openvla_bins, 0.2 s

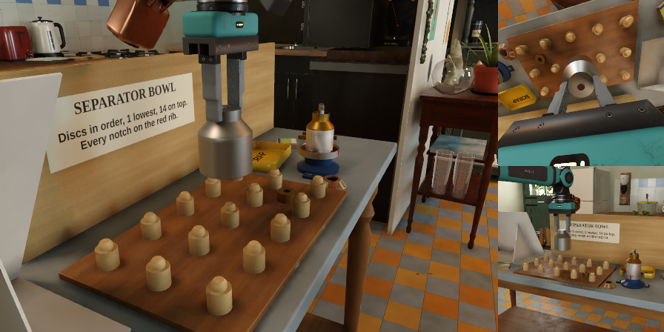R -33 -78 526, 0 94 35, -47 31 -83, 44. Camera 306, -1 -94 -35

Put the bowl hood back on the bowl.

149 109 155 128 128 128 79
